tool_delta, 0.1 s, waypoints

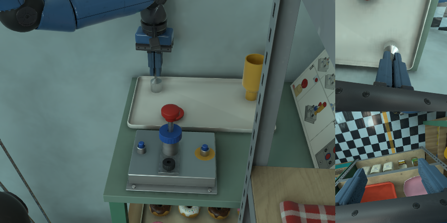R -160 520 208, 0 100 0, 9 0 100, 94. L -39 610 962, 0 100 0, -99 0 15, 7. Base. Camera 682, -1 62 79, 100 1 0

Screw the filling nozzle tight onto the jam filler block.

R500500500 L500500495500500500493 B500500500
